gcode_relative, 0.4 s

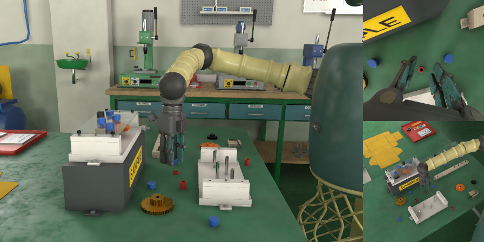R 703 59 903, 0 0 -100, -68 -73 0, 40. Base. Camera 761 1029 1271, -9 -97 -25, -100 8 2

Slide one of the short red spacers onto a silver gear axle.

G91 G1 X-0.5 Y1.1 Z-4.2
